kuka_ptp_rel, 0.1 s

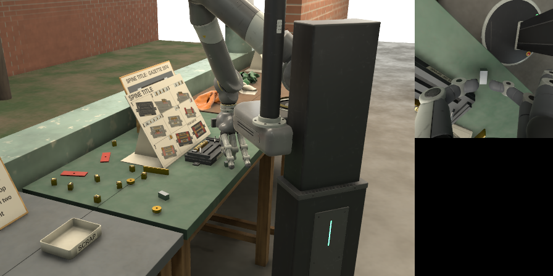R joints -66 46 -45 144 74 39 121, 323 113 837, -7 1 -100, -99 7 7, 19, tips 0 -22 157, 30 123 159, 0 20 160, -30 124 157. Torso joints 816. Base. Camera -1040 677 1462, 88 -31 -35, -33 -94 0

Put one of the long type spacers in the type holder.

PTP_REL {A1 0.59, A2 0.90, A3 0.93, A4 -0.15, A5 1.93, A6 -0.13, A7 -1.48}
GRIP(16.7)
SET_thumb({thumb_x 0.0, thumb_y 0.9, thumb_z 0.0})
SET_index({index_x 0.0, index_y -1.3, index_z 1.2})
SET_middle({middle_x 0.0, middle_y -2.7, middle_z -0.6})
